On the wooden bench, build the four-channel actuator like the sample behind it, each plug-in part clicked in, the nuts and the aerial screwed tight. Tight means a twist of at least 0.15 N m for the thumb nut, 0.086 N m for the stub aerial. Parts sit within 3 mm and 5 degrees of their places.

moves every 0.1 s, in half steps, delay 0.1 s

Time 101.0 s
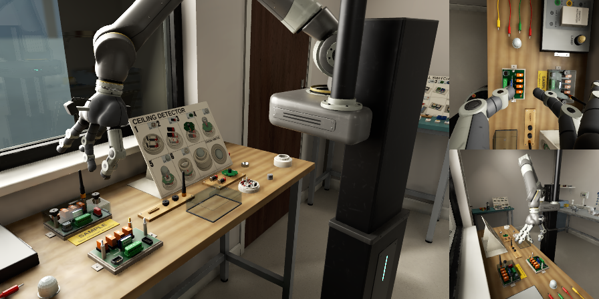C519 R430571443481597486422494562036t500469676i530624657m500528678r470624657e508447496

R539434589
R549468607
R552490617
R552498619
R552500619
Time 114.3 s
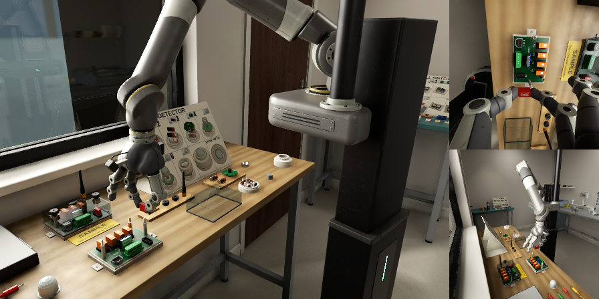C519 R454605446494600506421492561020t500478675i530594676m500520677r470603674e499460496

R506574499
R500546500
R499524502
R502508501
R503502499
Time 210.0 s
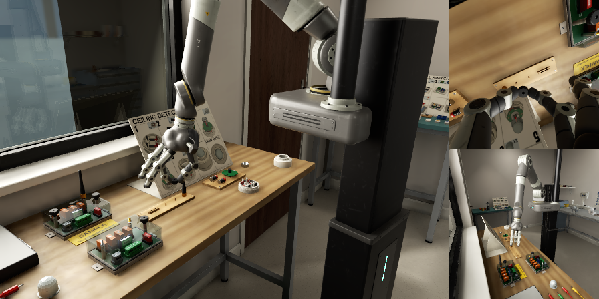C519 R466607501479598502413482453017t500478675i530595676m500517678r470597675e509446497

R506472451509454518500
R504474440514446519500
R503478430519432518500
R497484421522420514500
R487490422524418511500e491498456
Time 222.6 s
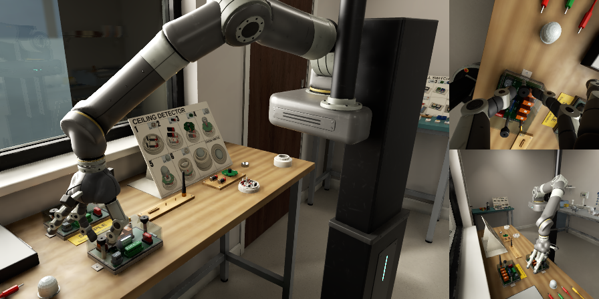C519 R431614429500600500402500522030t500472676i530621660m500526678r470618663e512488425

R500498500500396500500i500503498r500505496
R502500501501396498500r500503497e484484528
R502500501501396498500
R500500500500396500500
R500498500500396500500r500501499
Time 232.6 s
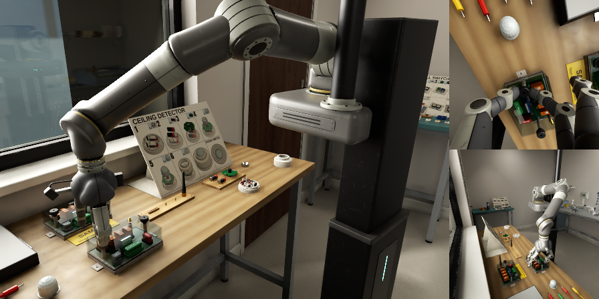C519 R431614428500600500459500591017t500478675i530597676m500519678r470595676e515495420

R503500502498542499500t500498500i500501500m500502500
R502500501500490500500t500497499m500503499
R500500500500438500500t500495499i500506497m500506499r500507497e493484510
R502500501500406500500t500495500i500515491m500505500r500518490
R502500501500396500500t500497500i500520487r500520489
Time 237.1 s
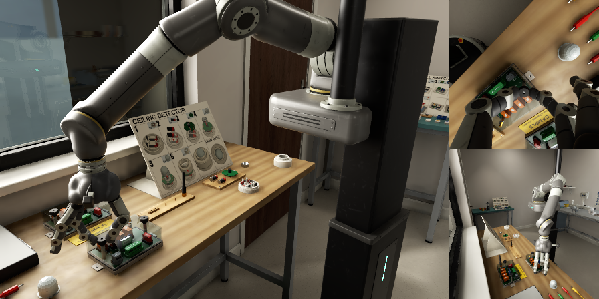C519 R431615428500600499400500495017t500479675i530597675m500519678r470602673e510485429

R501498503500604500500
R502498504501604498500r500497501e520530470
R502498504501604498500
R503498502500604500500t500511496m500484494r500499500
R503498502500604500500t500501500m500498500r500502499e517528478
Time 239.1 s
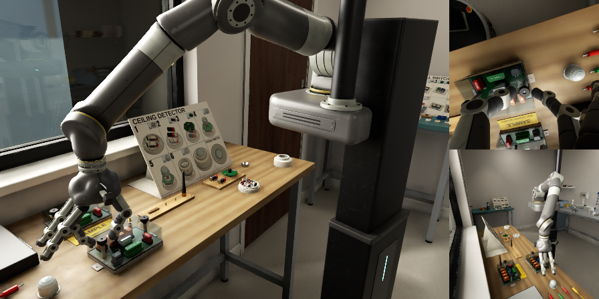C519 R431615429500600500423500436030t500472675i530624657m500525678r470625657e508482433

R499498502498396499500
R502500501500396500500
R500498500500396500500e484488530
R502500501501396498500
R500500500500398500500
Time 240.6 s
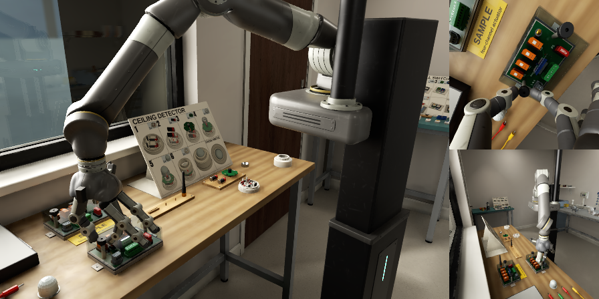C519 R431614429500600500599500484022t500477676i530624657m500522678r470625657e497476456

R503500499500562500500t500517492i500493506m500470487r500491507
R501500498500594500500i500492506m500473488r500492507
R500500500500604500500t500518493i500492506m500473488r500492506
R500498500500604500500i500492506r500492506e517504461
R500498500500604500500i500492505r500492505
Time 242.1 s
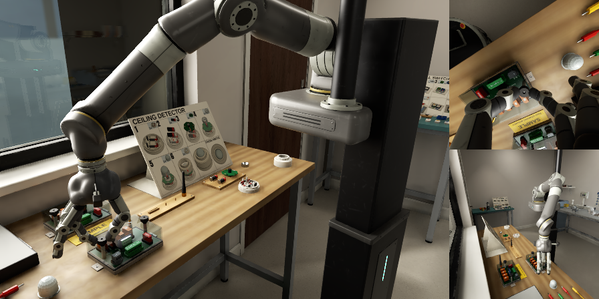C519 R431614428500600500406500465016t500479675i530595676m500519678r470599675e509484431

R501500503500604500500
R502500504500604500500
R502498504500604500500e521530468
R502500504500604500500
R503500502500604500500t500509497m500484494
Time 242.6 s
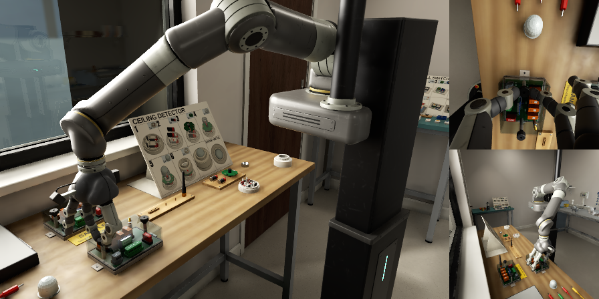C519 R431614428500600500426500568016t500479675i530595676m500519678r470598675e514491422

R503498502501604498500t500501500m500498500
R503500502501584498500t500499500m500501500
R502500501502542501500t500498500m500503500
R502500501502492501500t500497499m500503499e502504497
R502500501500442500500t500497499m500503499e494486508
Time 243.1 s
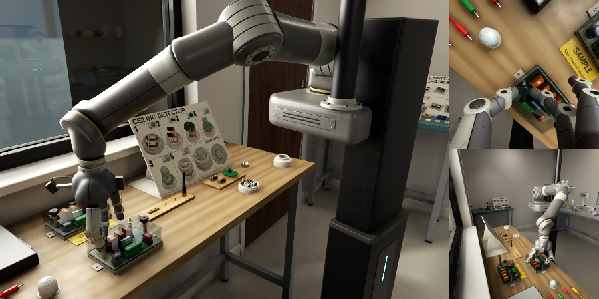C519 R431614429500600500485500599021t500477675i530595676m500521678r470598675e517497418

R502500501498410499500t500497500
R501498503500402500500i500509496m500503500r500508496e484472520
R500498500500400500500t500498501i500519490m500502501r500515491
R501500498500400500500i500520489m500502501r500515490
R500500500500402500500i500516489r500513491e483474525
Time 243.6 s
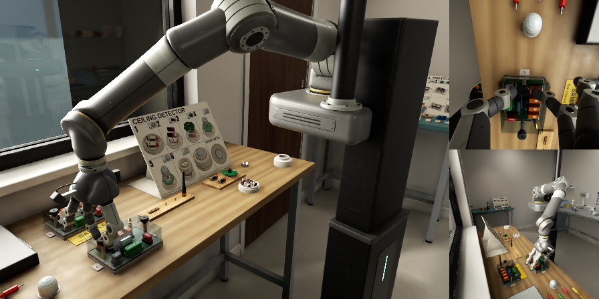C519 R431614428500600500415500553028t500473675i530607670m500525678r470608670e514491422

R501500503500402500500t500499500i500511491r500513490
R500498500500402500500t500499500i500505496r500511492
R500498500500402500500r500507494e485480526
R502500501500402500500
R502500501501402498500i500505496r500501498
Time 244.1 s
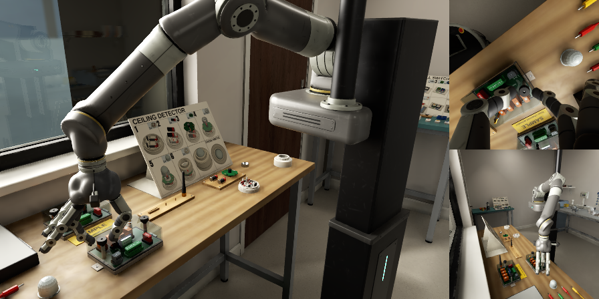C519 R431614429500600500407500463030t500472676i530619662m500526678r470623659e509484430

R500498500500400500500i500505495r500504497
R500498500500402500500i500504496e483486529
R502500501500402500500i500504496r500504496
R500500500500402500500r500501499
R499498502500402500500e484490530
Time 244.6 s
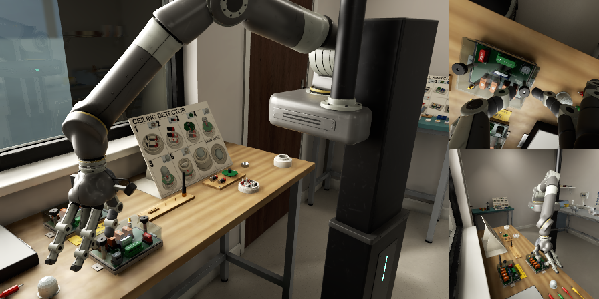C519 R431614428500600500477500403030t500472676i530621661m500526678r470625657e504479439

R499500502500402500500
R501500498501402498500
R500498500501402498500
R500500500498402499500t500504500i500504497m500495500e486496532
R502502501498402499500
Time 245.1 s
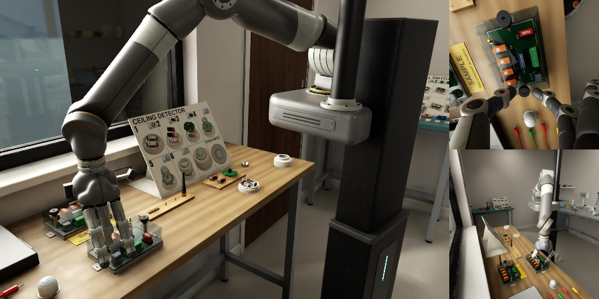C519 R431614429500600500566500425030t500472676i530621660m500526678r470625657e500477448

R502502501500422500500t500504500m500495500
R500500500500460500500t500504500m500495500
Rt500504500m500495500
Rt500504501m500500499
Rt500505498i500498502m500490496r500498502
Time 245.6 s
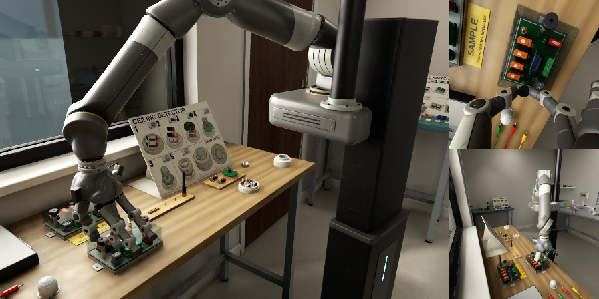C519 R431615429500600500593500463020t500477676i530624657m500520679r470625657e498477453

Rt500512495i500494505m500480491r500493506
R502500501500506500500t500519492i500493506m500469486
R500498500500534500500t500525488i500493506m500461479r500492506
R500498500500568500500t500525488i500492506m500461479r500492506
R500498500500584500500t500526487i500492506m500460478r500492506e514502468
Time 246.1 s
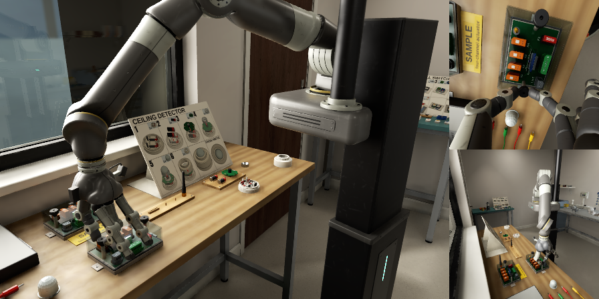C519 R431615429501600500584500446016t500479675i530618663m500518677r470617664e498477452

R500498500500588500500i500492506r500492505
R500498500502586501500i500492505r500492505
R500498500502586501500r500492505
R502498501500588500500i500497502r500492505e516506470
R501498503500588500500i500496502r500492504
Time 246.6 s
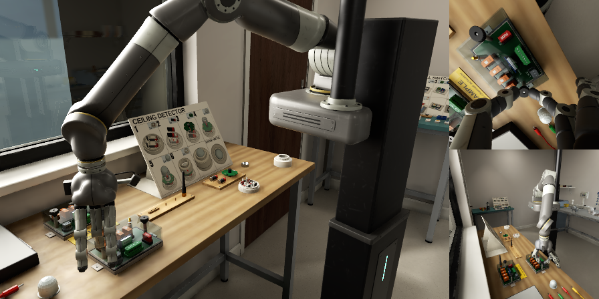C519 R431615428500600500516500401016t500479675i530606671m500518677r470605671e502478444

R501498503500586500500
R501498503500586500500
R501498503502588501500t500525488i500497502r500496502e518512466
R501498503502584501500i500496502
R502498501500554500500
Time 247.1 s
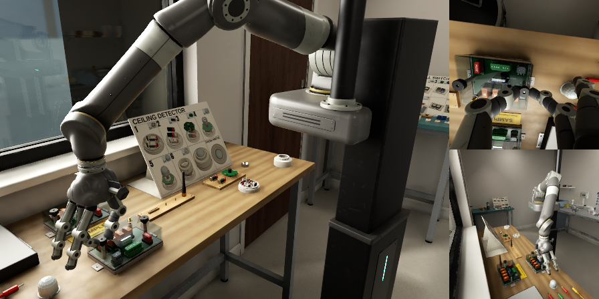C519 R431615428500600500438500421016t500479675i530602674m500519677r470597675e505481436

R501498503500520500500i500499500
Ri500499500
Ri500498500
Rt500520491i500498501m500466483
R497500505500498500500t500508497i500501500m500486495
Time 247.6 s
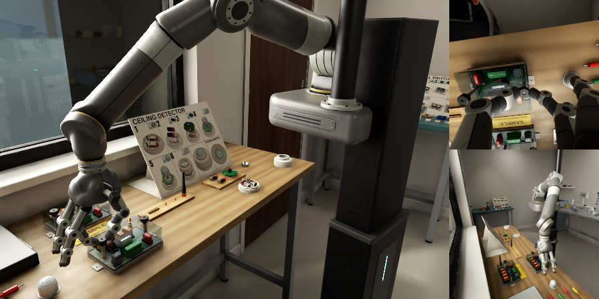C519 R432614428500600500426500433015t500480674i530597675m500519678r470595677e507482434

R497500505500496500500t500499500m500501500
Rt500498500m500502500
Rt500497500m500502500
R501492503t500496500m500503500
R503480502501502503500t500498500i500507496m500501499r500509496
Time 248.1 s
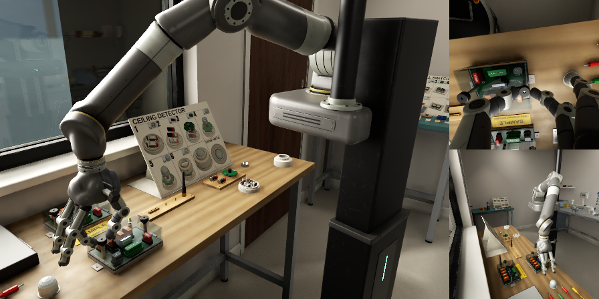C519 R431614429501600500427500432022t500477675i530599675m500522678r470595677e506482434

R515466520499502512500t500501500
R530456542500500522500t500501501i500514491r500516491e542418499
R538462552503498528500t500500501i500515490r500514491e551416496
R539478546503498531500i500515489m500500501r500513491e545430501
R536490543505500532500i500512491r500512491e529440517
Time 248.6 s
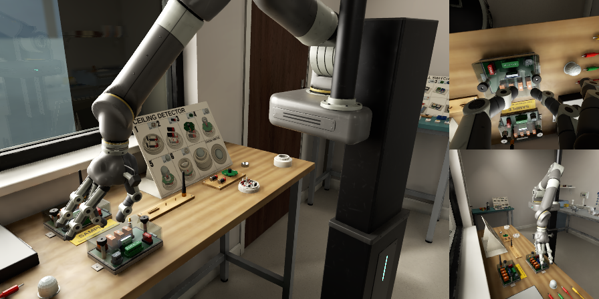C519 R437605437483598500428487432024t500476676i530614666m500523677r470612667e514466435

R534492542506500531500t500499500i500508494r500510492
R537492546507498529500r500508493
R541494549507500529500i500501498
R541494547508500527500i500502498e483468573
R546490550508498524500e492480548
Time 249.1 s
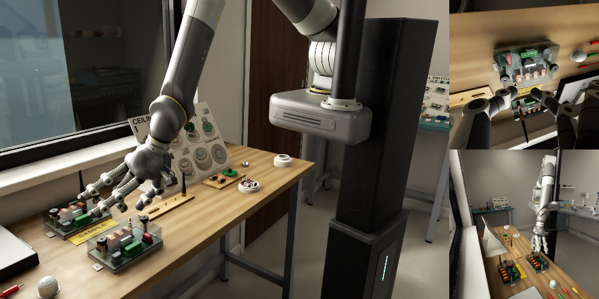C519 R447603450456590505433471431025t500475676i530622660m500523678r470624658e516451449

R562488566509498518500i500505496
R573488585511500505500
R570488597509500487500i500502498
R555488597504498472500
R539490593502498465500
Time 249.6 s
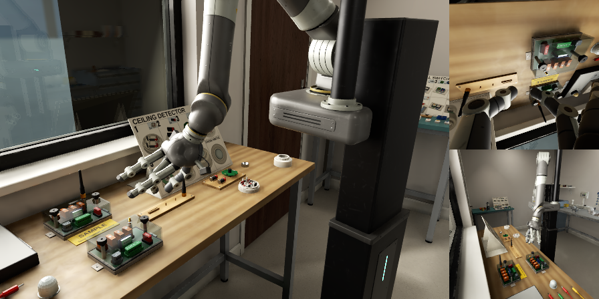C519 R464600471453587511436474428025t500475676i530625657m500523678r470624657e516444461

R521490591498498463500
R504492594492498461500
R494492602488498463500e488496590
R495494612483498467500e484506593
R498494614480496472500e481514596
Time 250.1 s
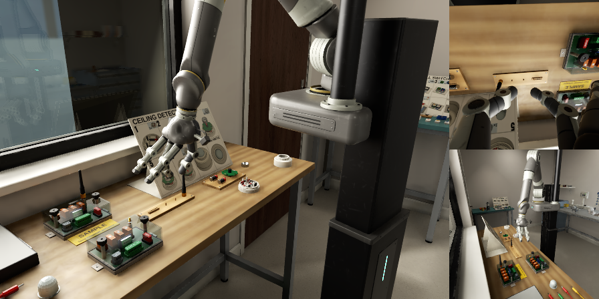C519 R469598497483598505432492427025t500475676i530625657m500523678r470624657e517438482

R504504599485496480500e484518593
R513516578492498490500e489520577
R511522548e492518548
R507518519e491514521
R502510501500500500500e492508504
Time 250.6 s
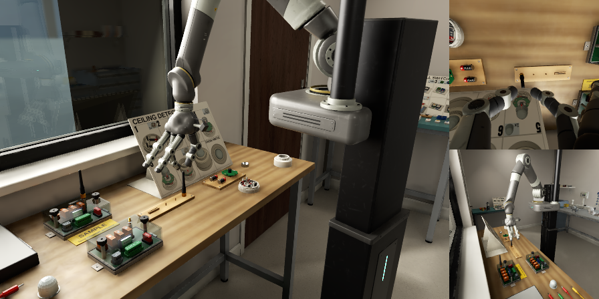C519 R471601518495600495433493426025t500475676i530625657m500523678r470624657e513443503

R500506500
hold
hold
hold
hold
hold
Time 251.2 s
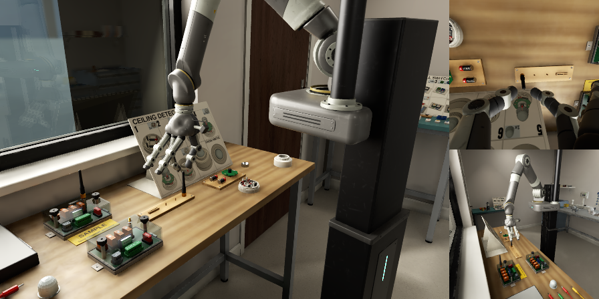C519 R471602518496600495433493426025t500475676i530625657m500523678r470624657e512444504

hold
R498500499
hold
hold
R500502500m500499500
R500514500t500502500i500499501m500496499r500499501
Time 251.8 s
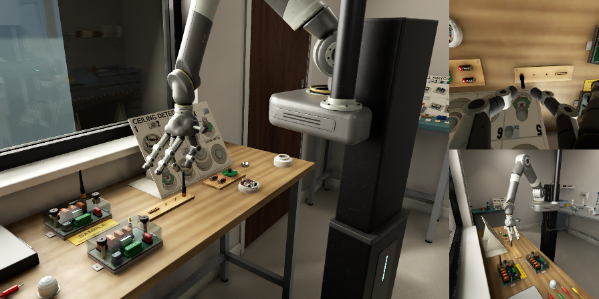C519 R471602517496600495433493426025t500475676i530625657m500523678r470624657e512444504

R500530500t500506499i500495504m500490497r500495504
R500540500t500502500i500499500m500496499r500500501
R500544500t500500501i500501499m500502500r500501499
R501544498t500498501m500505502
R500544500
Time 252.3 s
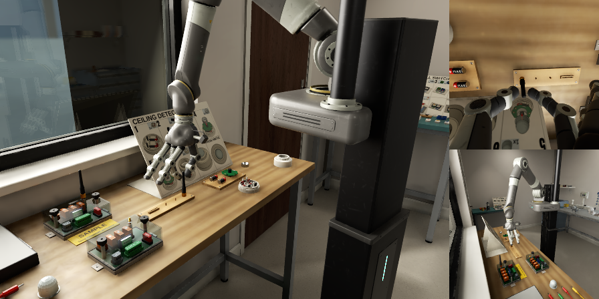C519 R470612517496600495433494426018t500477676i530624658m500519677r470623658e507450507

R500540500
R500534500m500501500
R500526500
R500518500t500505500m500495500
R502512501t500506500
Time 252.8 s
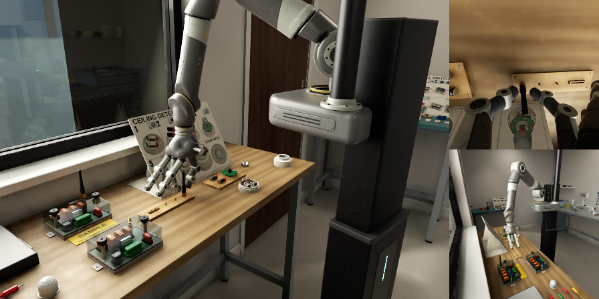C519 R470621517496600495433494426022t500476676i530625657m500521678r470624657e502458510

Rm500495500
R500500500t500506500m500494500
Rt500506500m500494500
Rt500504499m500495498
Rt500510495i500495505m500484492r500495504
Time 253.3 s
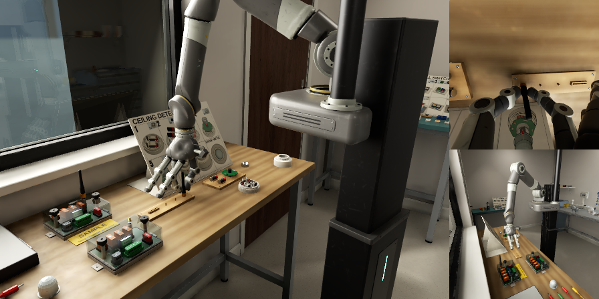C519 R470622517496600495433493426010t500482677i530625657m500516679r470624657e502459511

Rt500517492i500493506m500474487r500493506
Rt500519490i500493506m500472485r500492506
Rt500519491i500492506m500471486r500492506
Ri500492506r500492506
Ri500492506r500492505
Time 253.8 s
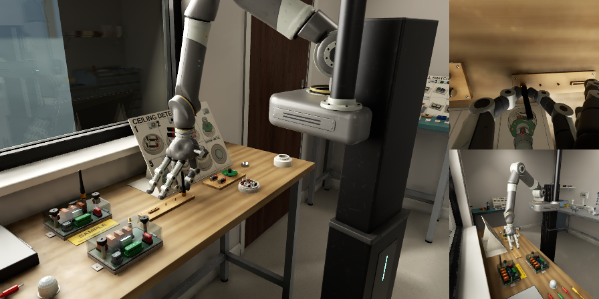C519 R470622517496600495433493426007t500484675i530616664m500515678r470615664e502459511

Ri500492505r500492505
Ri500492505r500492505
R500492500t500518492i500492505r500492505
R499480497i500492504r500492504
R493468481503494507500i500494503r500492504
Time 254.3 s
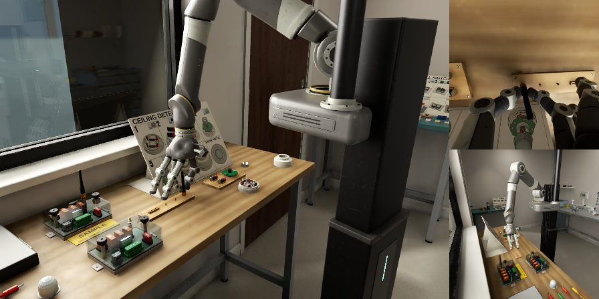C519 R470621517496600495433493426007t500484675i530604672m500515678r470603672e502459511

R486462464506484513500r500493504
R482468452509476526500i500496502
R478478447514472536500
R479484445517468543500
R475484440519462547500i500497501e495506497
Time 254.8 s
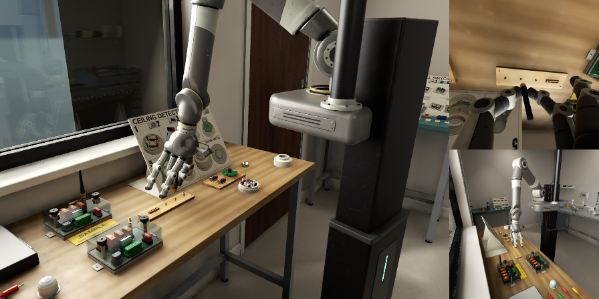C519 R465613506474597501451488414007t500484675i530597676m500515678r470595676e507451509

R472482431520454542500e482510462
R465480419520446528500
R460480416523440513500
R457482416524438499500
R460482423521444487500
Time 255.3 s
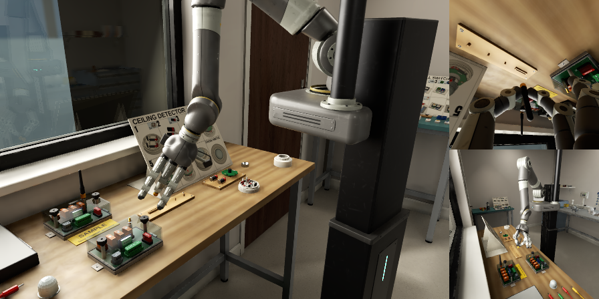C519 R457608488450586499495496400007t500484675i530594676m500515678r470595677e505451498

R466484439514456476500
R472488452511464466500
R473490458507468464500
R473490458506472463500
R474492456504474462500
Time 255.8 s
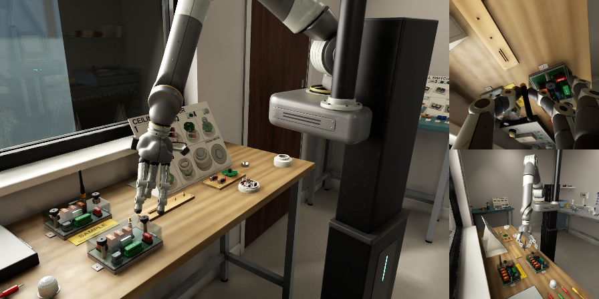C519 R448605470476597493540503409007t500484675i530594676m500515678r470595677e507448483

R472494452505474465500
R469498443503472471500e469550474
R472504445502476479500
R485512468502486489500
R496514492
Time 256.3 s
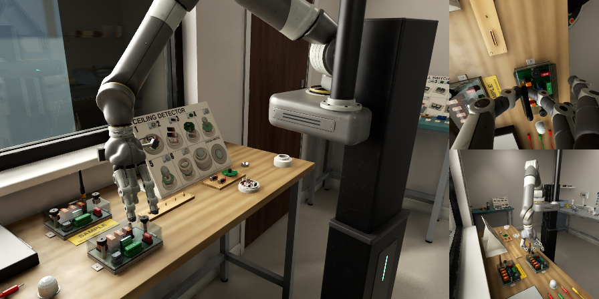C519 R441604457503600494560494420007t500484675i530594676m500515678r470595677e500459478

R502508501499500502500
R502502501
hold
hold
hold
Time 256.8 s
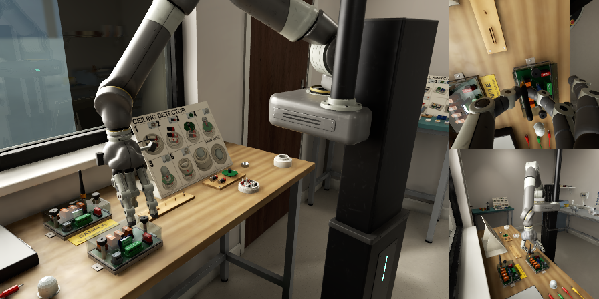C519 R440606456504600495562493422007t500484675i530594676m500515678r470595677e498461478

R501504503495500497500
R499508502492500494500
R499512502493500496500
R500514500
R501514498
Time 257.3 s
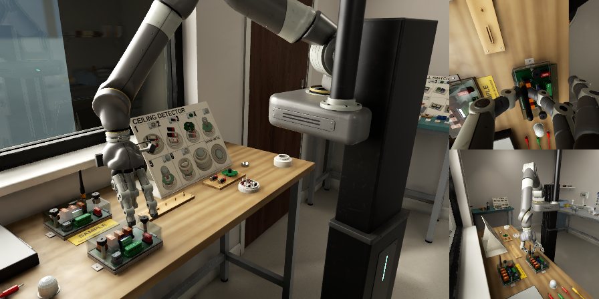C519 R440608456507599491561488422007t500484675i530594676m500515678r470595677e497464481

R500510500
R502508501
R502506501
hold
hold
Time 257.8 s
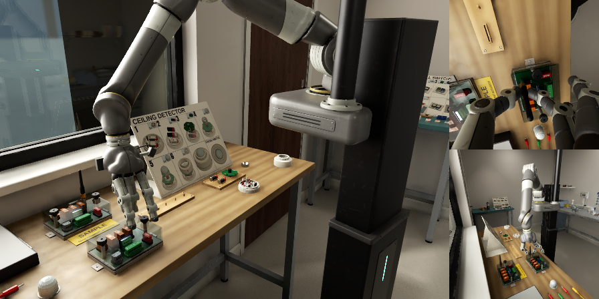C519 R440610456507599491562488422007t500484675i530594676m500515678r470595677e496465481

hold
R502502501500542500500
R503502502500586500500
R503502502501600498500
R503502502501602498500e515486457
R503502502500602500500
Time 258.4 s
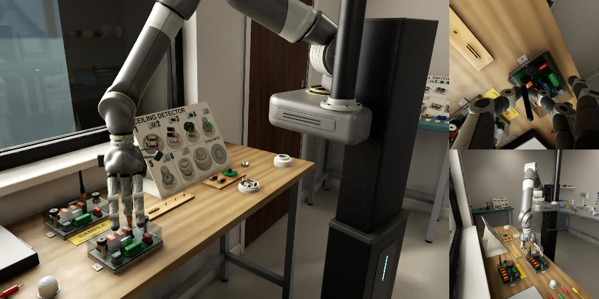C519 R440610456502599488516488402007t500484675i530594676m500515678r470595677e497463478

R503502502500602500500
R503502499500602500500
R503502499500602500500e521498430
R503502499502602501500
R503502499503602499500
